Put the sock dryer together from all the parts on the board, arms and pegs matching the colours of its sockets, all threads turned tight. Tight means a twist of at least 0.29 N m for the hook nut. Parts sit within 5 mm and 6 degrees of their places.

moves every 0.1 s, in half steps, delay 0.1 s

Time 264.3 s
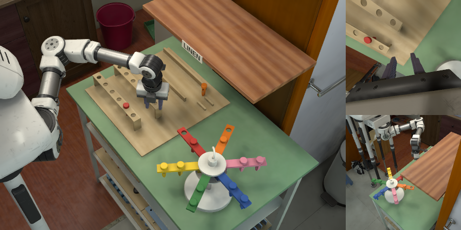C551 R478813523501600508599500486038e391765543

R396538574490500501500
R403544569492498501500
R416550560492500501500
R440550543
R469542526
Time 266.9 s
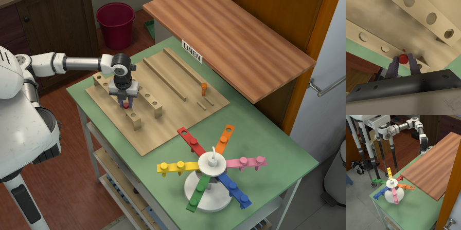C551 R455835540500600500599500486024e364781538

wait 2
R500486500
R500470500
R500448500
R500434500
R502432498
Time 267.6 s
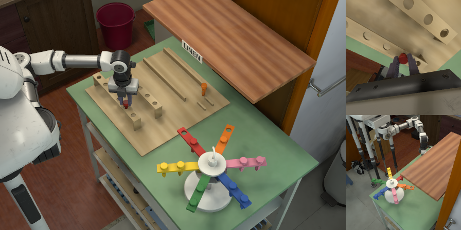C551 R454828540500600500599500486023e364776538

R507440493
R524452479
R544464461
R566464442
R581460429
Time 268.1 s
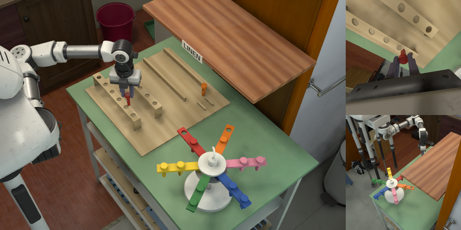C551 R461815535500600500599500486023e373768540

R588456420
R589456418
R589456418
R589454418498500500500
R589454418
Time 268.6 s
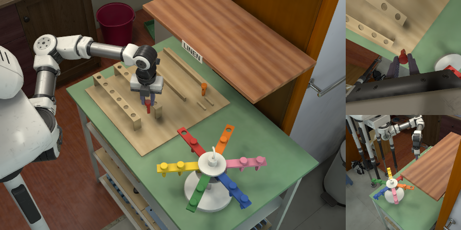C551 R483804515499600500599501486023e401758541

R590454420
R590456420
R586460422
R573472434
R557486449
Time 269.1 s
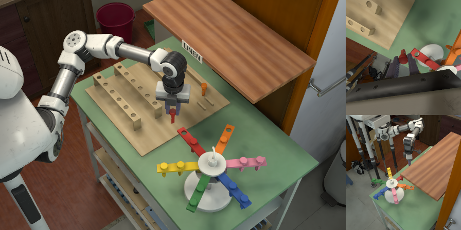C551 R505793495499600499599501486023e428749533

R533504472
R515516488
R504516498
hold
hold
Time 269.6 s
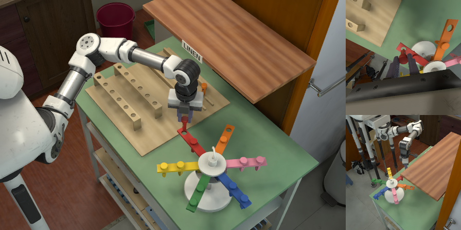C551 R512794489499600499599501486023e433750531

hold
R498508500498498500500
R498516498496498500500
R500524500
R500530500
R500536500
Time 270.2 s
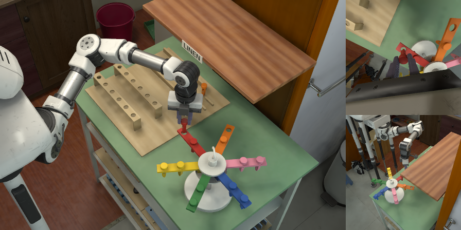C551 R511798489499600498599501487023e433753532

R500540500
R500544502
R500544502
R500532502
R500520500
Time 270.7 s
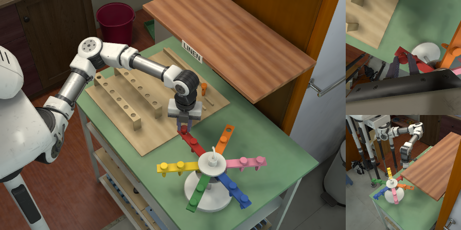C551 R511808489499600498599501487023e433757534

hold
hold
hold
R500500500500500500510
hold
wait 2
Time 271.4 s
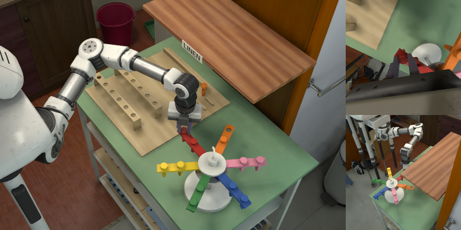C551 R511810489499600498599501487023e433758534

hold
hold
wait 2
R500488502
R501478508502504498500
R508476531505510493500
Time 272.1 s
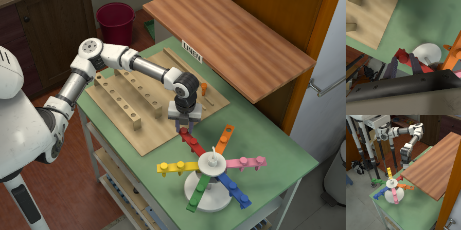C551 R512808490499600498599500486033e433757534

R512488557509516491505
R520510588513524487500
R520532608516532484500
R513550619520538482500
R505560618524540481500
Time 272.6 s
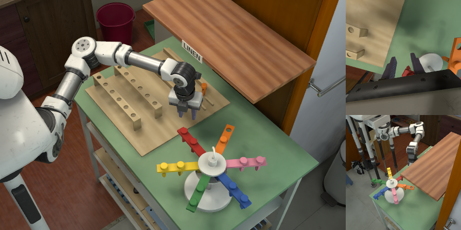C551 R515812512512599508593492464038e424761538

R499566615524540483500
R498566613525538487500
R513554615525536489500
R533540619523532489500
R550526621521528490500
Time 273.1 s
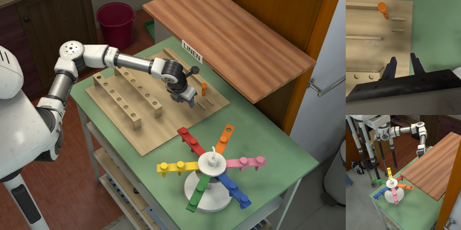C551 R518827541528593521575492434038e412770542

R559518618521524492500
R561512610519520494500
R555510597517516494500
R542510568511512495500
R527510541508508497500
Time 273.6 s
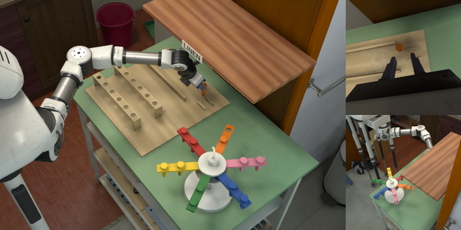C551 R531832567537588529562499422038e419775541

R514504519
hold
hold
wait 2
R504508502
R506514503
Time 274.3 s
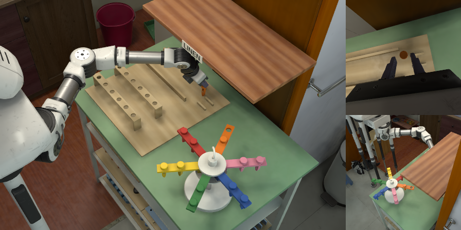C551 R533832569538588529561500421038e421775541

R511524505
R513526509500500498500
R511522509
R507516505
hold
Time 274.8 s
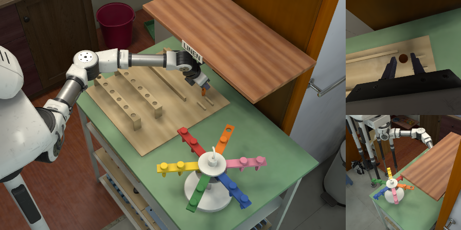C551 R535838571539587529561500421038e423779541

hold
hold
R500500502500500500462
hold
hold
hold
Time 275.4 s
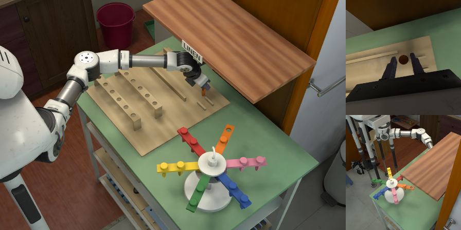C551 R535839571539587529561500421025e423779540

hold
hold
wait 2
R499486494504500496500e488502503
R496470486507500491500
R496450464511500487500
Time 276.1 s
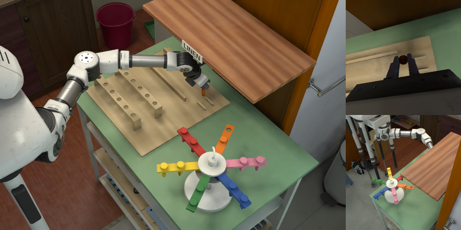C551 R535837570540586531561500421022e421779541

R497434438512500485500
R502432407510500485500
R504438389507500489500
R507442379504500496500
R507440379e527462489
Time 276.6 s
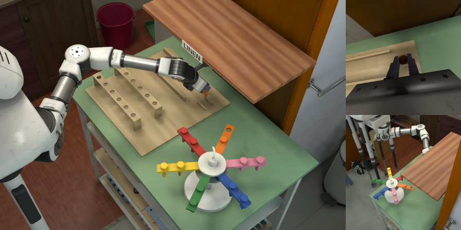C551 R536821550550578538561500421022e417769541

R505436379497500506500
R503434383493500509500
R507432383491500511500
R513432384491500511500
R531438384491500511500
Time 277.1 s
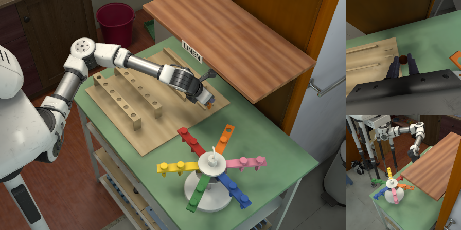C551 R537804520545582535561500421022e430757535

R548448390493500511500
R561462401495500509500
R563476419496500504500e582494443
R548492444496500502500
R531500468
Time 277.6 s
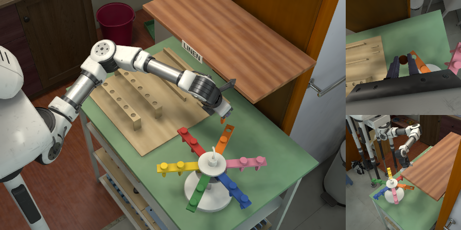C551 R550794495539587531561501421022e450752521

R513502489
hold
hold
R500508502
R500516500
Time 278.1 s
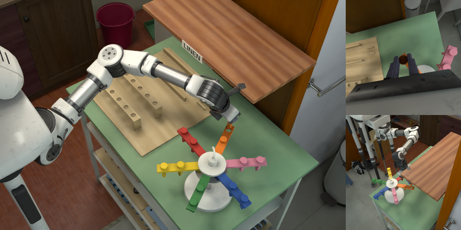C551 R553794493539587530561500421022e452753520

R500526500
R500530500
R500536502
R500540502
R500544500
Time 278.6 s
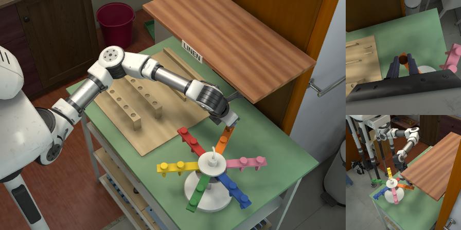C551 R553802493539587531561500421022e452756521

R500544500
R500532500
R500520502
hold
R500504500
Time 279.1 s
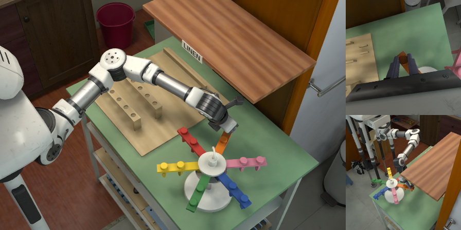C551 R553810493539587531561500421022e453759522

hold
hold
R500500500500500500510
hold
hold
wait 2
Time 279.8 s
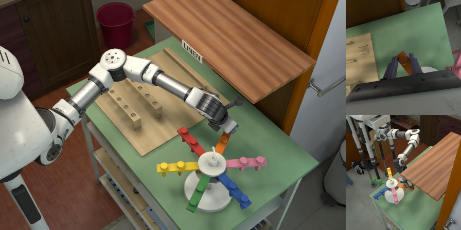C551 R553810493539587531561500421032e453759522

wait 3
R493486495
R485466492500500500518
R474432487
R468404485
R468388483e481450494
R472390485
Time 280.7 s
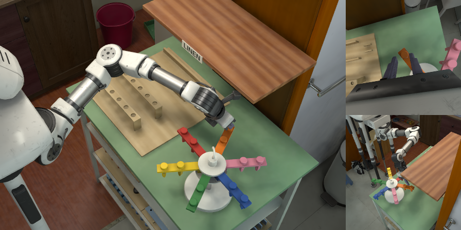C551 R548794490539587530561500421046e449750522

R483414492
R494444497e501488494
R500474500e506506499
Re504506500
R500500502500500500500
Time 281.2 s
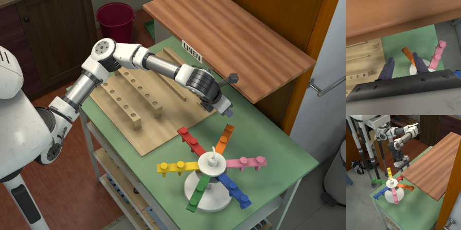C551 R545778489539587530561500421050e448746520

hold
hold
hold
hold
hold
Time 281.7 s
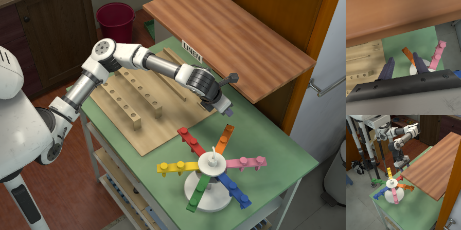C551 R545778489539587530561500421050e448746520

hold
hold
hold
hold
hold
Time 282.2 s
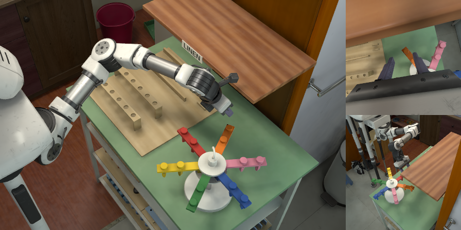C551 R545778489539587530561500421050e448746520

done
